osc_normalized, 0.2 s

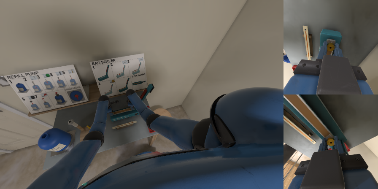R 578 -110 117, -1 0 -100, 85 -52 0, 26. L 593 100 118, 0 0 -100, 100 -8 0, 26. Base. Camera 100 -26 968, 56 -21 -80, -35 -94 0

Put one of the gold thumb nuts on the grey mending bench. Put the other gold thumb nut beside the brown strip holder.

[-0.047, 0.002, 0.057, 0.000, 0.000, 0.000, 0.65, -0.047, 0.001, 0.057, 0.000, 0.001, -0.088, 0.67, 0.000, 0.000, 0.000]
